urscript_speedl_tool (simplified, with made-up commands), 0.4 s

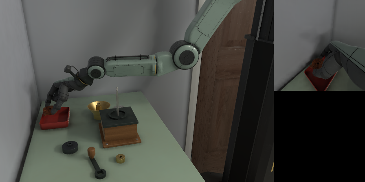R -357 432 869, -48 79 -38, -63 -1 77, 30, tips 20 23 149, 20 89 150, 8 54 75, -13 51 67. Camera 504, 0 38 92, 100 0 0

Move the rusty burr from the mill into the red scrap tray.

speedl(in_tool([-0.040, 0.003, 0.055, 0.09, 0.04, -0.08]), a=5)
rq_move(224)
set_thumb([0.000, 0.000, 0.000])
set_index([0.000, 0.000, 0.000])
set_middle([0.000, 0.000, 0.000])
set_ring([0.000, 0.000, 0.000])
